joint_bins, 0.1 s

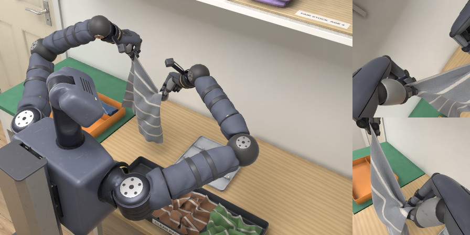R joints 105 33 -84 95 114 -55 35, 501 34 338, -35 43 -83, 78 63 0, 0, tips 10 39 124, 17 49 125, 6 45 63, -10 43 55, -22 42 50. L joints 112 43 -63 112 74 -103 44, 495 170 446, 25 17 -95, -94 26 -20, 0, tips 15 -47 124, 22 -55 127, 4 -48 124, -12 -47 122, -28 -49 109. Torso joints 625. Camera -437 -707 1183, 64 45 -62, 61 -79 5

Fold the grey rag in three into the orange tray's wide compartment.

125 130 131 128 132 129 127 0 128 128 128 128 129 128 128 128 128 128 128 128 128 128 128 132 124 128 124 128 128 124 1 128 128 128 128 128 128 128 128 128 128 128 128 128 128 128 128
